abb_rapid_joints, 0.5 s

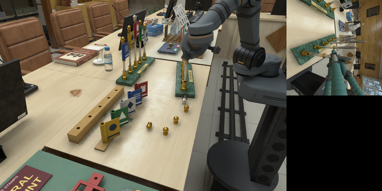R joints -52 -1 19 108 -81 119 -19, 413 148 218, 20 -82 -53, 60 -33 73, 19. Torso joints 631. Base. Camera 299 1078 535, 30 -80 -52, -94 -35 0
MoveAbsJ [-52.3,-1.2,18.9,108.4,-80.9,118.6,-18.5], vmax, fine, tool0;
g_MoveTo 18.7;
Set_torso [630.9];
Set_base [0.0,0.0,0.0];

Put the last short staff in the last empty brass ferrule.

MoveAbsJ [-51.9,-1.6,19.7,109.9,-78.7,115.3,-15.2], vmax, fine, tool0;
g_MoveTo 14.0;
Set_base [0.0,0.3,0.0];
